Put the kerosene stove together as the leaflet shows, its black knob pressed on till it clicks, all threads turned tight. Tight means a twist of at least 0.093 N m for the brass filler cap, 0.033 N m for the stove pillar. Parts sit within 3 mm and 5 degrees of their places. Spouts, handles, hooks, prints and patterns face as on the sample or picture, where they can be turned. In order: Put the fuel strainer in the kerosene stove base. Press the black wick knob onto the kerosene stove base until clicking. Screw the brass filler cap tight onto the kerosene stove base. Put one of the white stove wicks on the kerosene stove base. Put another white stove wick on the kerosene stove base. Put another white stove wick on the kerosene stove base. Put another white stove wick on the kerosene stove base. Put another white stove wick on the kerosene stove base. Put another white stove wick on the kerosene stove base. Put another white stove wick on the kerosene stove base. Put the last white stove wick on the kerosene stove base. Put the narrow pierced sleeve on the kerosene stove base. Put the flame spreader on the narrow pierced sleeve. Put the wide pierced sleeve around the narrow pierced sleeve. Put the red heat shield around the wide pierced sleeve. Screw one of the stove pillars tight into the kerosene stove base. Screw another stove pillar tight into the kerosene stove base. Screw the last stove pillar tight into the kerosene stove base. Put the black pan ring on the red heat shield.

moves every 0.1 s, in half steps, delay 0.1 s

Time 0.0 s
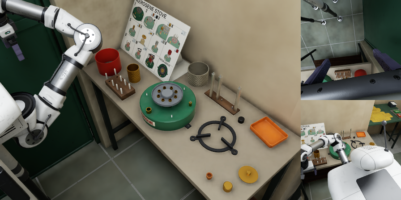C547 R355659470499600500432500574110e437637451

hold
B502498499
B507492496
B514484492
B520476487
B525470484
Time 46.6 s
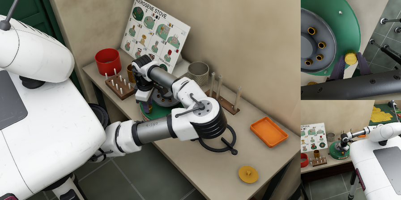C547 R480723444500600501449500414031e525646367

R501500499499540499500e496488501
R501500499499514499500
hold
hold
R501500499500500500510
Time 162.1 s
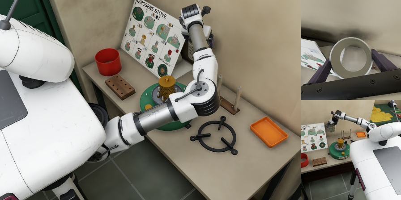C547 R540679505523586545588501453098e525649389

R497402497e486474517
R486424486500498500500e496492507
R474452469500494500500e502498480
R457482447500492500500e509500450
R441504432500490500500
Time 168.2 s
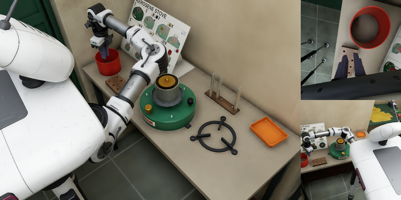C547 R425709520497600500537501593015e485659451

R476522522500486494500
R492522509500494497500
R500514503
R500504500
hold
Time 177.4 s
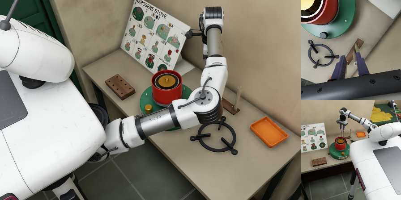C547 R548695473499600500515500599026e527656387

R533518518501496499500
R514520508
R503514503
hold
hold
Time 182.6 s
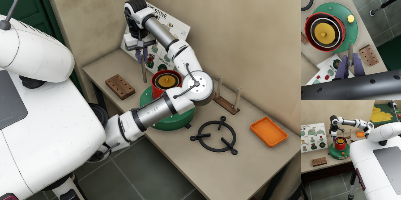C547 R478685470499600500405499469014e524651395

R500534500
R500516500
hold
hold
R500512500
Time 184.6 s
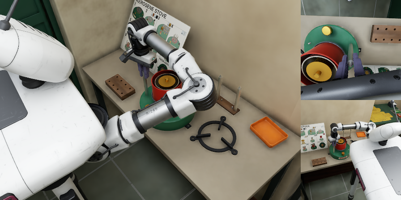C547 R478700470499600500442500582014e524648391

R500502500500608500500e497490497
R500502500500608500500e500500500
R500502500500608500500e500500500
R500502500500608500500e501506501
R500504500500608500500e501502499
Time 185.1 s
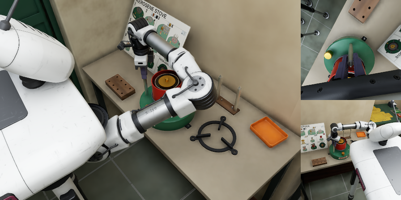C547 R478700469499600500529500596014e524648391

R500504500500608500500e501506504
R501504501500608500500
R501504501500606500500e500504503
R501504501499606499500e500502503
R501504501499608499500e501508504
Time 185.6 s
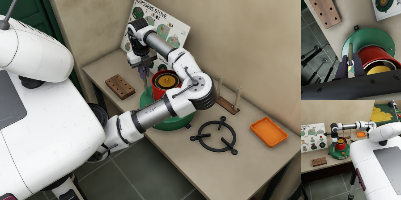C547 R478700469499600500596500527014e524647391

R501504501500608500500e499498501
R501504501500608500500e501508504
R501504501500608500500e499498501
R501504501500608500500e499498501
R501504501500608500500e499500501
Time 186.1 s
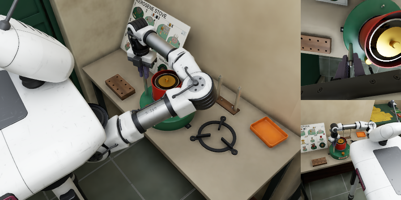C547 R478700469500600500566501425014e524647391

R501504501500608500500e501508504
R501504501500608500500e501504501
R501504501500608500500e501504501
R503504500500608500500e500502500
R503504500500604500500
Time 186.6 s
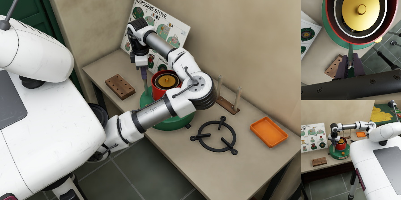C547 R478700470500600500472500404014e524648391

R503504500500590500500
R503504500500570500500e491476495
R503504500500540500500
hold
hold
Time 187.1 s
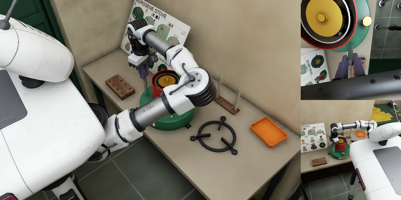C547 R478700470500600500435500424014e522643390

R503502500500498500510
R503500500500494500508
R503500500500472500500
R503500500500444500500
R503500500500416500500
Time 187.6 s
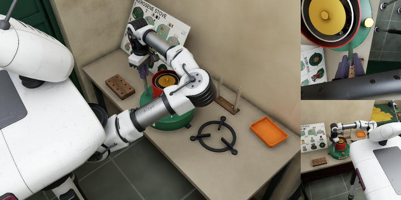C547 R479700470500600500459500409022e523645390

R500500500500398500500e514546511
R497500500500392500500
R500500500500392500500
R500500500500390500500
R500500500500390500500
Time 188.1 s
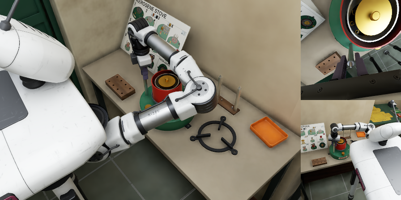C547 R478700469499600500556500417022e526656393

R499500501500390500500e503510503
R500500500500390500500
R500500500500390500500e500494497
R500502500500390500500
R500500500500392500500e500496497
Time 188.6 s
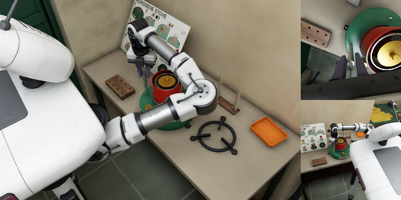C547 R478700470500600500600500495022e527658394

R500500500500390500500e499494499
R500500500500390500500
R500500500500390500500e501502499
R500500500500390500500e501498496
R500498500500390500500e500496497
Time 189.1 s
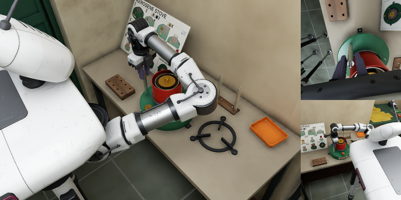C547 R478700469500600500547500588022e527658394

R500500500500390500500e500500500
R500502500500392500500e501504499
R500502500500392500500e500496497
R500500500500390500500
R500498500500390500500e499494499
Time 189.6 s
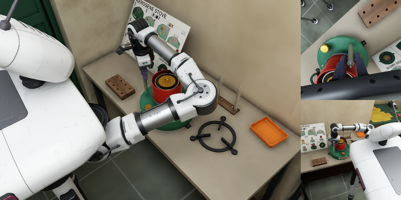C547 R478700470500600501458499591022e527658394

R500500500500390500500e499496499
R500500500500390500500e499494499
R500500500500390500500e500498500
R501500501500390500500
R500500500500394500500
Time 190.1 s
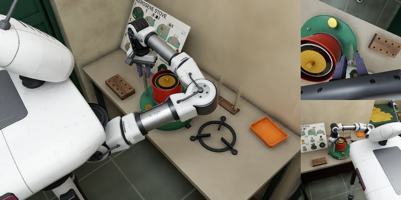C547 R478700470499600500400499501022e527659394

R500500500499410499500
R500500500501430499500
R500500500500460500500
R500500500500486500500
hold
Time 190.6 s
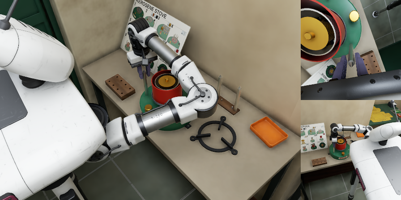C547 R478700470499600500409500459022e527664396

R500500500500500500486
hold
hold
hold
hold
hold
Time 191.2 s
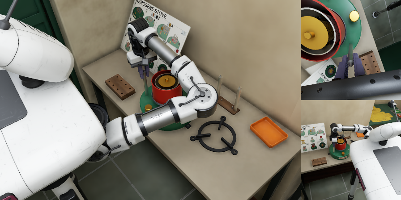C547 R478700470499600500409499459014e527664396

R500500500500506500500
R500500500500528500500
R500500500500556500500
R500500500500582500500
R500500500500602500500
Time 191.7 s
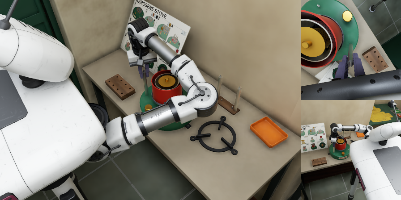C547 R478700470499600501400499496014e527660395

R501500499500610500500
R501500499500610500500e490454485
R500500500500610500500
R500500500500612500500
R500500500500612500500e494478494
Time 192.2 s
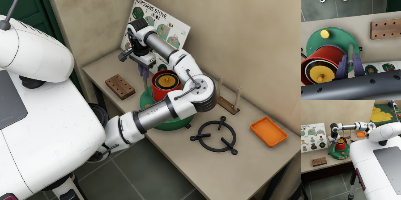C547 R478700470500600501455499589014e524649391

R500500500500612500500e499492496
R500500500500612500500e497490497
R500502500500612500500e499496499
R500502500500610500500e500500500
R501502501500610500500e503506500
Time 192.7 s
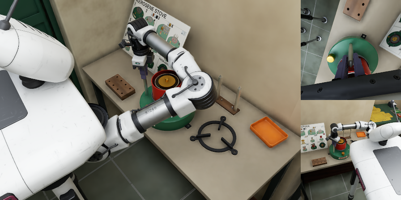C547 R478700469500600500555500584014e524647391

R500502500500612500500e501500499
R500502500500612500500e501504499
R501502501500612500500e500498497
R501502501500612500500e503506500
R501502501500612500500e501500499
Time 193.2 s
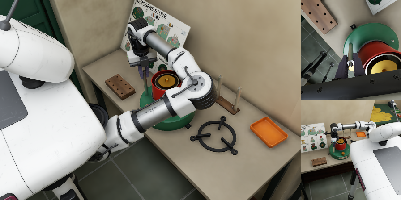C547 R478700469500600500600500494014e524648391

R501502501500610500500e501502499
R501502501501610499500e500498497
R501502501501612499500e503506500
R501502501501612499500e501502499
R501502501501612499500e500504503
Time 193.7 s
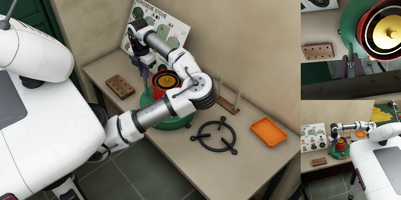C547 R478700469499600500546500411014e524648391

R501502501500612500500e499498499
R501502501500612500500e500502500
R503502500501612499500e497490497
R503502500500608500500
R503502500500592500500
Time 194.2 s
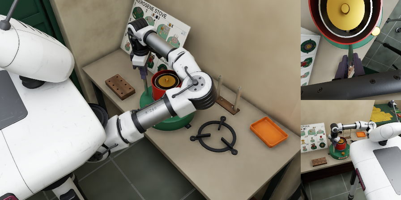C547 R478700470499600500456500410014e523645390

R503502500499572499500
R503502500499540499500
R501502499500514500500
hold
hold
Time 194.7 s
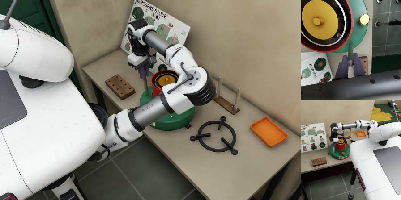C547 R478700470499600501428500431014e521640389

R503502500499498499510
R503502500499498499508
hold
R500500500
R497498500500494500500
R500500500500472500500
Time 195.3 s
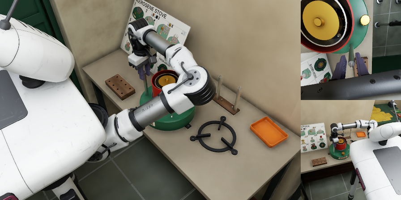C547 R478700470500600500429500429022e521640389

R500500500500444500500e511530505
R499500501500418500500
R500500500500398500500
R500500500500390500500
R500500500500390500500e514548514
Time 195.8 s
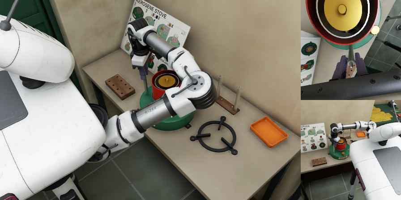C547 R478700469500600500500500400022e525650391

R500500500500390500500
R500502500500388500500
R500500500500388500500e503516506
R500500500500390500500e501502499
R500500500500390500500
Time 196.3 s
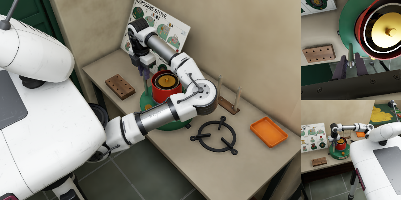C547 R478700469500600500586500449022e526657394

R500500500500388500500e500500500
R500500500500388500500
R500500500500390500500e500496497
R500502500500390500500e499494499
R500500500500388500500e501502499
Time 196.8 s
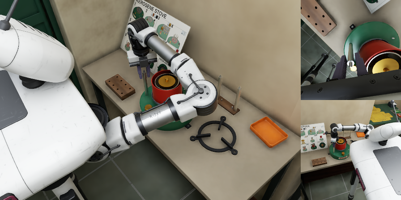C547 R478700470500600500592500539022e527657394

R500500500500388500500e500498497
R500500500500390500500
R500500500500390500500e500494497
R500500500500388500500
R500498500500388500500e500496497
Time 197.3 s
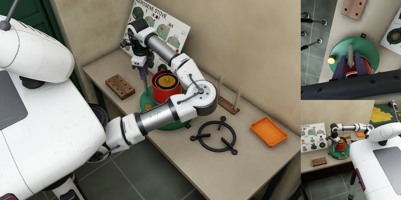C547 R478700469500600501502499600022e527658394

R500500500500388500500e499496499
R500500500500390500500e500500500
R500500500500390500500e499494499
R500500500500388500500
R500500500500388500500e499498501
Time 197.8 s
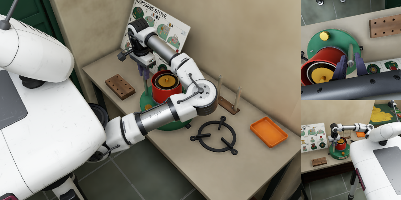C547 R478700470500600501421499561022e527658394

R500502500500388500500e499498501
R500500500499392499500
R500500500500408500500
R500500500500430500500
R500500500500460500500
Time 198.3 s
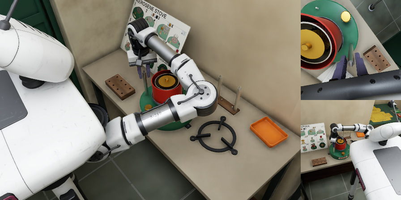C547 R478700469499600500406499466022e527662395

hold
R500500500500498500500
R500500500500500500486
hold
hold
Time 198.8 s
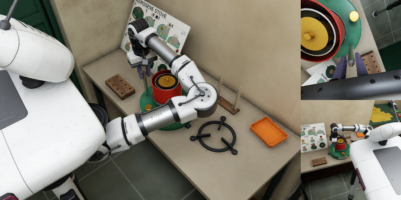C547 R478700469499600500408499460020e527662395

hold
R501500501500504500500
R501500501501528499500
R501500501501556499500
R501500501500580500500
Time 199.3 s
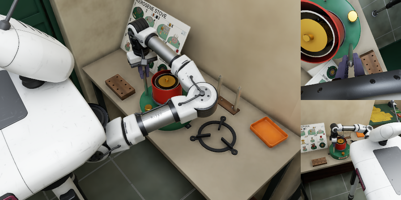C547 R478700469499600500404499474013e527661395

R501500501500598500500
R501500501500608500500
R501500501500610500500
R501500501500610500500e488454486
R501500501500608500500
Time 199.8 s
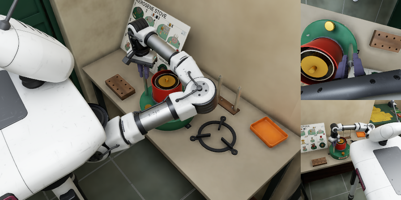C547 R478700469499600500428499569013e525651392

R501500501500608500500e496484496
R501500501500610500500e497492497
R503500500500610500500e499496499
R503500500500608500500e499498499
R501500501500608500500e501504501
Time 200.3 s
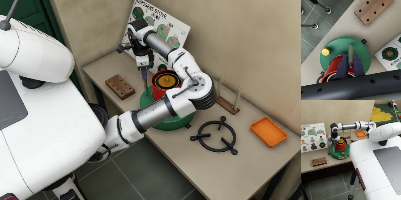C547 R478700470500600500511500599013e524648391

R501500501500610500500e500500500
R501500501500608500500e501502501
R501500499500608500500e501502499
R501500499500608500500e497492497
R500500500500608500500e499498499
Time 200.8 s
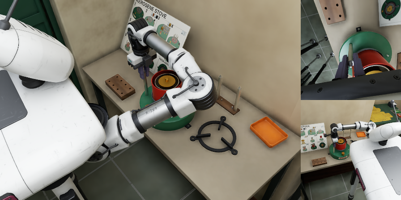C547 R478700470500600500594500534013e524647391

R501500501500608500500e500500500
R501500501500608500500e501504501
R500500500500608500500e501500499
R500500500500608500500e503506500
R500500500500608500500e501500499
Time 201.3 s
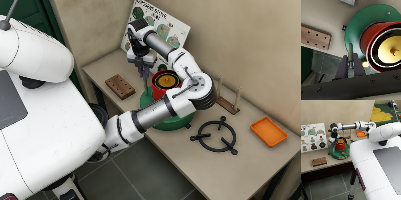C547 R478701470500600500579500438013e524648391

R500500500500608500500e501502499
R500500500500608500500e497492497
R501500501500608500500e500502500
R500500500500610500500e499496499
R500500500500606500500
